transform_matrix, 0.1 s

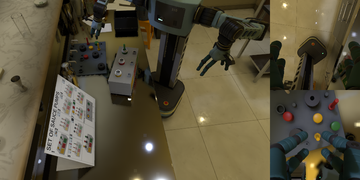R 330 -463 156, 11 -27 -96, -93 -37 0, 23, tips 18 -20 131, 19 19 131, -19 20 131, -19 -20 131. L 422 379 338, 0 0 -100, 73 -69 0, 112, tips 19 66 131, 19 -66 131, -19 -66 131, -19 66 131. Base. Camera 1162 379 1000, -52 -31 -80, -51 86 0
right matrix: 0.353 -0.929 0.113 0.330 -0.888 -0.371 -0.271 -0.463 0.293 -0.005 -0.956 0.156; gripper: 0.023; thumb: 0.018 -0.020 0.131; index: 0.019 0.019 0.131; middle: -0.019 0.020 0.131; ring: -0.019 -0.020 0.131
left matrix: 0.688 0.726 -0.004 0.422 0.726 -0.688 -0.002 0.379 -0.004 -0.002 -1.000 0.338; gripper: 0.112; thumb: 0.019 0.066 0.131; index: 0.019 -0.066 0.131; middle: -0.019 -0.066 0.131; ring: -0.019 0.066 0.131
base: 0.000 0.000 0.000

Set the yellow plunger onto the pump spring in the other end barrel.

right matrix: 0.352 -0.929 0.114 0.327 -0.884 -0.370 -0.287 -0.479 0.309 0.000 -0.951 0.117; middle: -0.019 0.019 0.131
left matrix: 0.688 0.726 -0.005 0.422 0.726 -0.688 -0.002 0.379 -0.005 -0.002 -1.000 0.338
